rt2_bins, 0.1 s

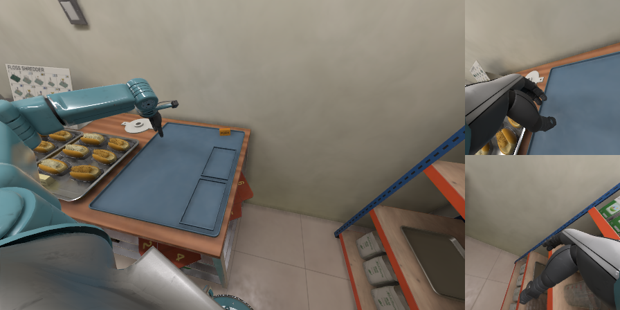R 482 -299 272, 0 0 -100, 100 0 0, 96, tips 15 -12 123, 21 106 124, 4 106 125. L 464 595 106, -1 0 -100, -43 -90 0, 40, tips 15 -20 124, 21 -74 125, 4 -74 125. Base. Head 32 44. Camera 160 43 491, 61 38 -69, 52 -85 0

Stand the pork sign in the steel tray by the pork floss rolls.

0 128 128 128 128 128 128 0 128 128 128 128 128 128 128 128 128 144 118 128 128 128 120 150 128 128 128 128 128 128 128 128 128 128 128 128 128 128
